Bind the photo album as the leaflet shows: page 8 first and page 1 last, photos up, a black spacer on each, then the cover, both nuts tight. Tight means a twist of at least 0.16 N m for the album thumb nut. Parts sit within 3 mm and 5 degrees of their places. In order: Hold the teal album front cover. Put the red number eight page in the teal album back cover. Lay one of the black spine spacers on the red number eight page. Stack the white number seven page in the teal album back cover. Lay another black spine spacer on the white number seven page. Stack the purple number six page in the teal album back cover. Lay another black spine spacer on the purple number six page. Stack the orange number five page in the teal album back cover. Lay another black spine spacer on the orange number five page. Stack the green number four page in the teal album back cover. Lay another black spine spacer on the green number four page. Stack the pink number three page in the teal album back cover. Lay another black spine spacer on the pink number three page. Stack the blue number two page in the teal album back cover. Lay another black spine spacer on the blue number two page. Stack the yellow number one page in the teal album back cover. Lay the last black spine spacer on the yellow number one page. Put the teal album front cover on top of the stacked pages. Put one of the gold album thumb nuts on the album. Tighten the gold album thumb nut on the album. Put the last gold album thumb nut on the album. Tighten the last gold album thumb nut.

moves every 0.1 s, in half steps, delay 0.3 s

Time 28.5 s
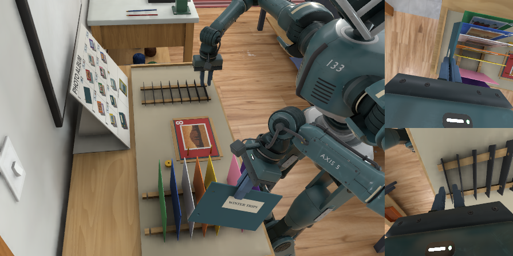C544 R523710531500600500402500482018e567633587 L536664364466592480482515597004e612626329

hold
hold
R500500500500500500482
hold
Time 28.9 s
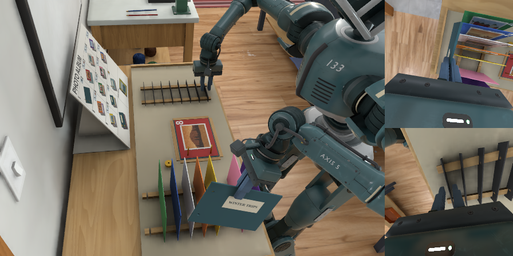C544 R523715532500600500402500482018e566634586 L536664364466592480482515597004e612626329

hold
hold
hold
hold
R500480500
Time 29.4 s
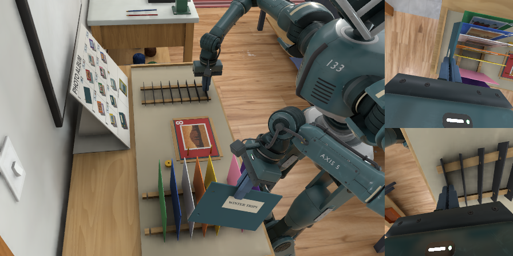C544 R523715532500600500402500482001e566634586 L536664364466592480482515597004e612626329

R500460498
R500450484495508493500
R496452467492518487500
R492466442487530478500e457484478
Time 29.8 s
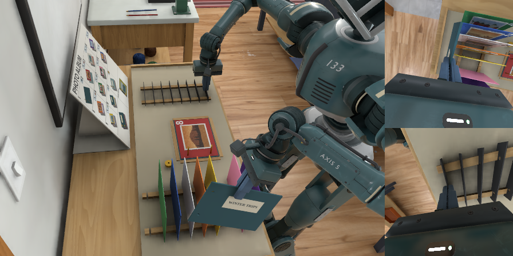C544 R523712532500600500402500482001e568633587 L536664364466592480482515597004e612626329

R490482422480540471500e440482468 Le502494500
R490490414478546469500 Le500504500
R490492412478548467500
R490494412476548466500
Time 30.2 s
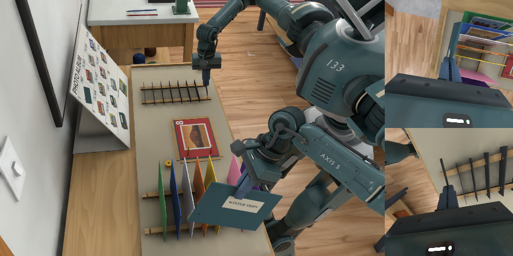C544 R522703522512599490401512499001e559631582 L536664364466592480482515597004e613626329

R490494412476548466500
R490494412476548466500
R490494412476546468500e471508476
R490494410476548468500
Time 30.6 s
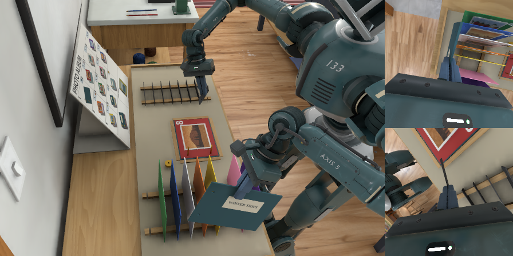C544 R519701502528590466413539529001e548631575 L536664364466592480482515597004e612626329

R490494410476548466500
R490494412476548466500
R490494412476548468500
R492494412478546469500
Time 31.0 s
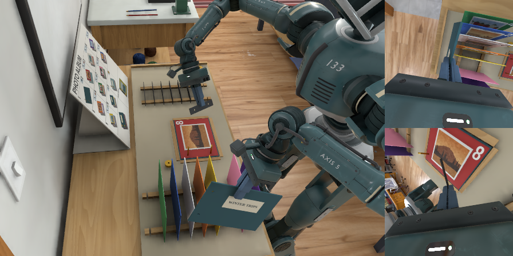C544 R517700482532573440440565547001e542635569 L536664364466592480482515597004e612626329

R493496416480544471500
R496504427483534477500
R500512441488522486500
R502518456
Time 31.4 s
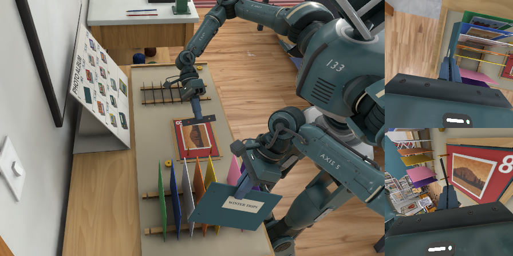C544 R515698463523554419477584549001e539641564 L536664364466592480482515597004e612626329

R504518470498504500500
R504512484
hold
R500500500
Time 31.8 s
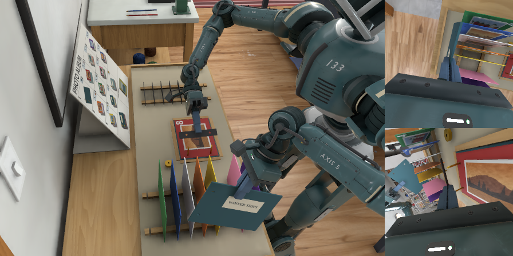C544 R514701451516546413492589546001e536646559 L536664364466592480482515597004e612626329

hold
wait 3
R503502492
R506504483
R509508475500500502500
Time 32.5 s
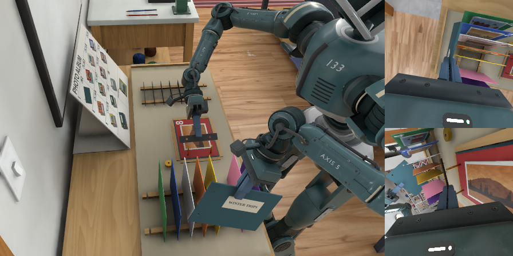C544 R515702450516546413492589545001e536647559 L536664364466592480482515597004e612626329

R507510475
R506512485
R503516494
R500516498e497504494
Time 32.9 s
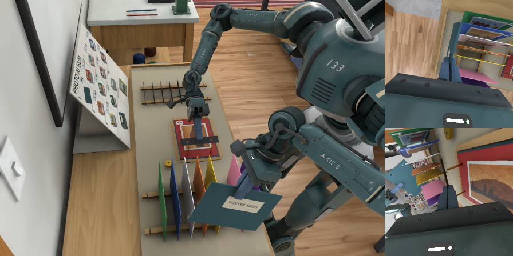C544 R516703445515546413491589545001e534648555 L536664364466592480482515597004e612626329

R500514500
R500512500
R500510500
hold
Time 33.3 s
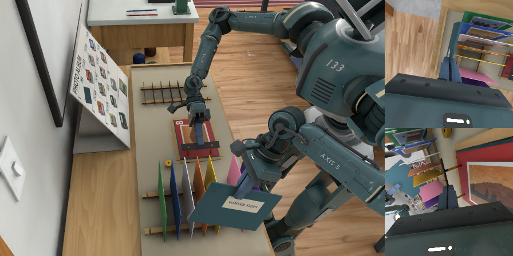C544 R517707444515546413491589545001e533649554 L536664364466592480482515597004e612626329

R500500500
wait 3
R500508500
R500516500502500500500
R502524500504500501500
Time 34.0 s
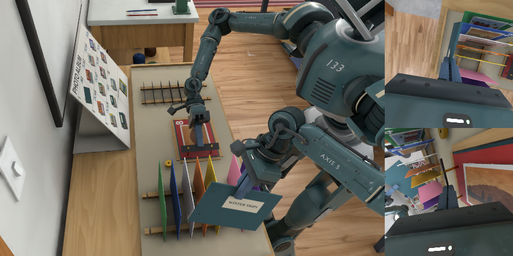C544 R516708444515546413491589545001e533650554 L536664364466592480482515597004e612626329

R502532500
R502530500504498501500
R502524500506498501510
R502516500504500501507
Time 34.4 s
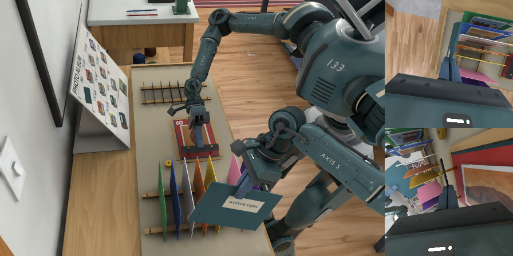C544 R516710444515547413491588546001e533652553 L536664364466592480482515597004e612626329

hold
hold
R500498500
R499492508
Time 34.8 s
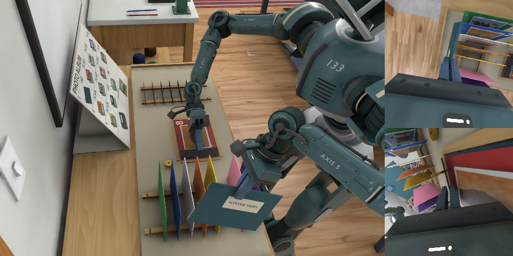C544 R517714444515548414490588547006e533653552 L536664364466592480482515597004e612626329

R496482516500500500514
R495462522500498502500
R493446521499498504500
R490442511498494514500
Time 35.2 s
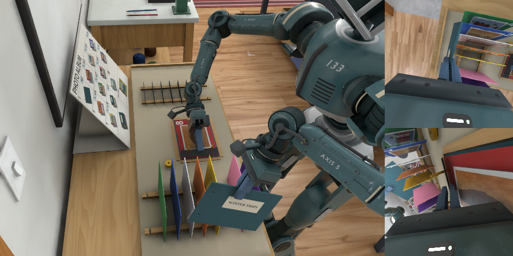C544 R516713445515548414490588547007e534651554 L536664364466592480482515597004e612626329

R488450496494486525500
R485464480491480537500
R480478469490476547500
R479486465489472551500
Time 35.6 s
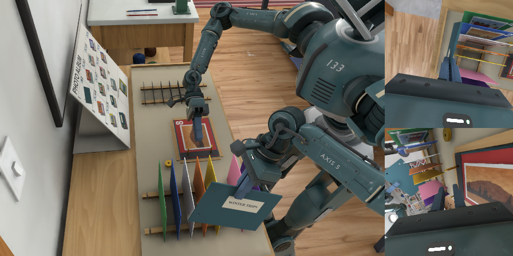C544 R515701448514548414481587546020e534644558 L536664364466592480482515597004e612626329

R479488463489472553500
R481488461489472553500
R481488461487472553500
R479488463486472555500
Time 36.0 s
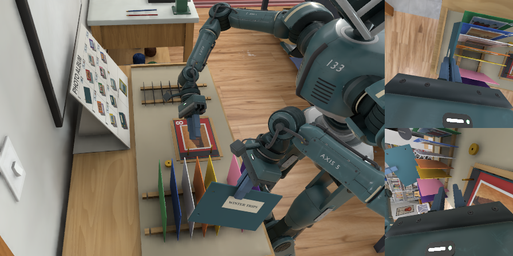C544 R510696441514547413444576532020e532647552 L536664364466592480482515597004e612626329

R479488465488472555500e490514468
R481488463489472553500e489512464
R481488461487474553500
R483492461489474551500
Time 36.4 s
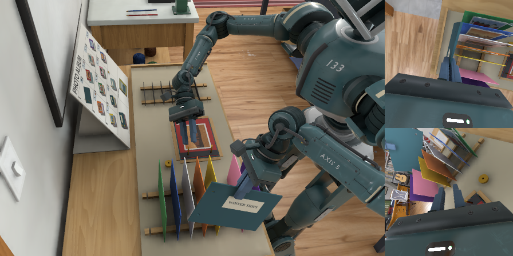C544 R506694433514545412412547510020e530652545 L536664364466592480482515597004e612626329

R485496460490478543500
R494506455494484529500
R502514456496492516500
R502510468
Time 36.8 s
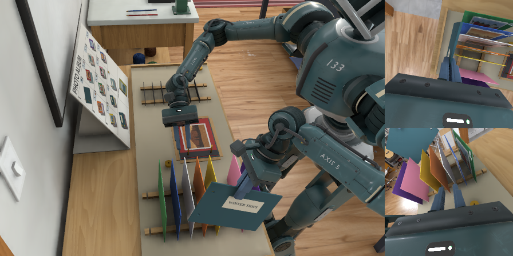C544 R501692425515543411401510488020e528656537 L536664364466592480482515597004e612626329

R500504486
hold
hold
hold
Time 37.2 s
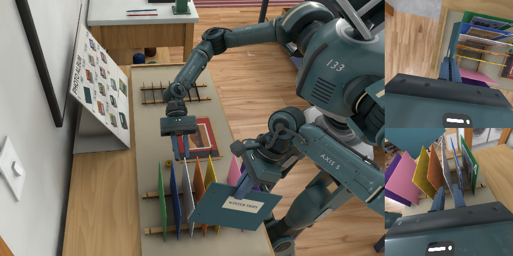C544 R501694417516542411402499482020e527659530 L536664364466592480482515597004e612626329

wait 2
R504508488
R506516475
R507520463
R507520461
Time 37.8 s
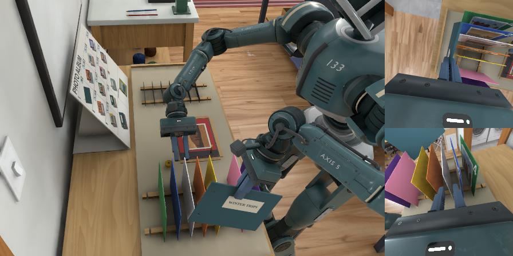C544 R501694416515542411401499483020e527659530 L536664364466592480482515597004e612626329

R506514473
R502508486
hold
hold
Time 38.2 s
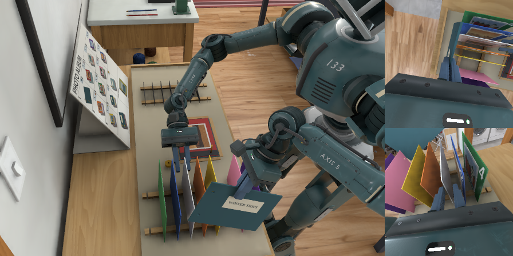C544 R503698408516542411402499483020e527661523 L536664364466592480482515597004e612626329

R500498500502500500480
hold
R500500500
hold
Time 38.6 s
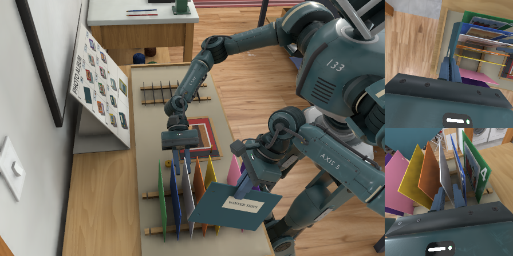C544 R503699407515543411401499483020e527661522 L536664364466592480482515597004e612626329

hold
hold
hold
hold
